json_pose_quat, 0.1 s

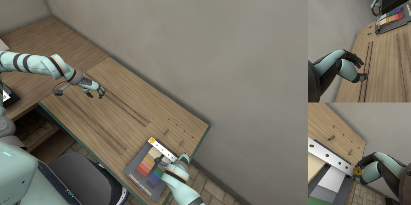R 435 -285 920, -1 1 -100, 98 -21 -1, 19, tips 12 24 104, 20 55 105, 5 56 105. L 402 198 1021, 0 0 -100, -71 71 0, 25, tips 13 -21 104, 20 -58 105, 5 -58 105. Base. Camera 242 -193 1599, 47 24 -85, 61 -79 11
{"right": {"position": [0.435, -0.285, 0.920], "rotation": [0.005, -0.778, -0.628, -0.001], "gripper": 0.019, "thumb": [0.012, 0.024, 0.104], "index": [0.020, 0.055, 0.105], "middle": [0.005, 0.056, 0.105]}, "left": {"position": [0.402, 0.198, 1.021], "rotation": [0.001, 0.382, -0.924, 0.000], "gripper": 0.025, "thumb": [0.013, -0.021, 0.104], "index": [0.020, -0.058, 0.105], "middle": [0.005, -0.058, 0.105]}, "base": [0.000, 0.000, 0.000]}

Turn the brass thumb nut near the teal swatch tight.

{"right": {"position": [0.435, -0.284, 0.920], "rotation": [-0.001, -0.878, -0.479, 0.002], "thumb": [0.012, 0.023, 0.104], "index": [0.020, 0.056, 0.105], "middle": [0.006, 0.057, 0.105]}}
